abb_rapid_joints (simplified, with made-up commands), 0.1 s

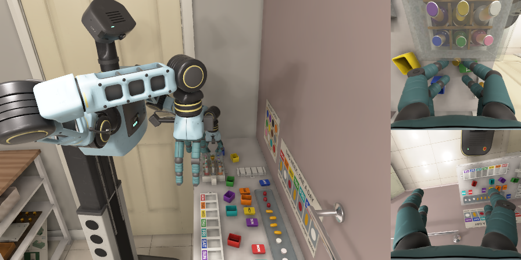R joints -2 122 23 118 -53 91 126, 364 -304 456, 0 0 -100, 0 100 0, 112, tips 19 -66 131, 19 66 131, -19 66 131, -19 -66 131. L joints -15 49 -4 110 45 -86 25, 346 371 54, 0 0 -100, -99 -13 0, 24, tips 19 20 131, 19 -20 131, -19 -20 131, -19 20 131. Torso joints 864. Base. Camera 471 -840 831, -15 87 -46, 99 14 -5
T_ROB_R: MoveAbsJ [-2.4,121.8,23.3,118.0,-52.8,90.9,125.8], v10, fine, tool0;
T_ROB_R: g_MoveTo 111.7;
T_ROB_R: Set_thumb [18.6,-65.9,131.1];
T_ROB_R: Set_index [18.6,65.7,131.2];
T_ROB_R: Set_middle [-18.6,65.7,131.2];
T_ROB_R: Set_ring [-18.6,-65.7,131.2];
T_ROB_L: MoveAbsJ [-15.0,48.6,-3.9,109.5,44.9,-85.7,24.7], v10, fine, tool0;
T_ROB_L: g_MoveTo 23.9;
T_ROB_L: Set_thumb [18.6,19.7,131.3];
T_ROB_L: Set_index [18.6,-20.3,130.8];
T_ROB_L: Set_middle [-18.6,-19.9,131.2];
T_ROB_L: Set_ring [-18.6,20.0,131.4];
Set_torso [864.1];
Set_base [0.0,0.0,0.0];

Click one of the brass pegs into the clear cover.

T_ROB_L: MoveAbsJ [-15.0,48.3,-4.3,109.2,44.5,-85.2,24.7], v30, fine, tool0;
T_ROB_L: g_MoveTo 24.0;
T_ROB_L: Set_thumb [18.6,19.8,131.2];
T_ROB_L: Set_index [18.6,-20.5,130.7];
T_ROB_L: Set_middle [-18.6,-19.6,131.1];
T_ROB_L: Set_ring [-18.6,20.5,131.3];
